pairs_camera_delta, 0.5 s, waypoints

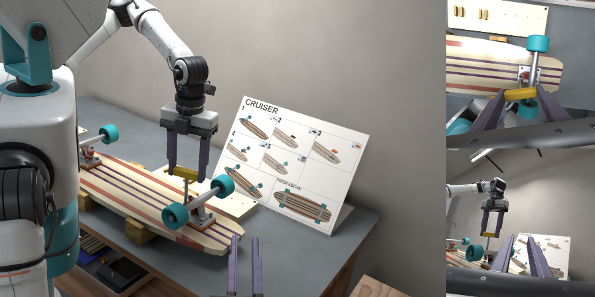R 43 189 885, 4 -75 66, 100 8 4, 30. L -89 60 1090, -7 89 44, 93 22 -30, 68. Base. Camera 748, 8 -89 -44

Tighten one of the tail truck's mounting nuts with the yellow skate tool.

R: position x=+0 y=+0 z=+0 rotation rx=+0.1 ry=+0.0 rz=+0.0 | L: position x=-1 y=+5 z=+3 grip=-10 | base forward=+0 left=+0 turn_left=+0.0
